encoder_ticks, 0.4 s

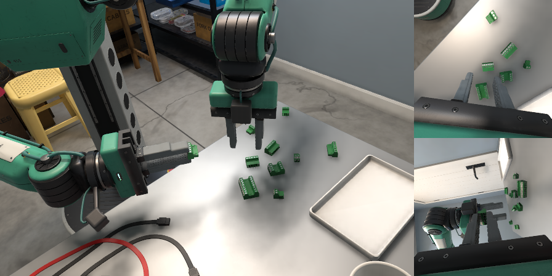R joints 63 -18 -73 49 -36 38 1, 550 424 115, -19 98 0, 0 0 -100, 14. L joints -22 112 5 106 106 -67 7, 479 534 68, 0 -1 -100, 19 98 -1, 37. Torso joints 576. Camera 939 515 473, -76 -9 -64, -2 99 -12
2766,1840,1214,2608,1638,2477,2059,14,1799,3320,2100,3258,3250,1284,2130,37,576

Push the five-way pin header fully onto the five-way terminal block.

2766,1840,1214,2608,1638,2477,2059,0,1822,3304,2044,3269,3225,1311,2308,37,576
